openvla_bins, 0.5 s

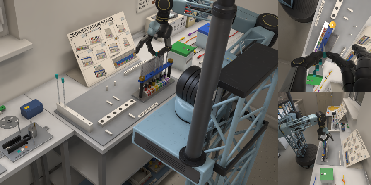R 87 -200 1802, -11 77 62, -93 -29 21, 6, tips 0 -16 175, 30 94 176, 0 13 177, -30 95 176. Camera 1952, 6 -79 -60

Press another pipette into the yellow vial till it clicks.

128 130 129 128 128 128 0 128 122 131 128 128 128 128 139 134 128 128 128
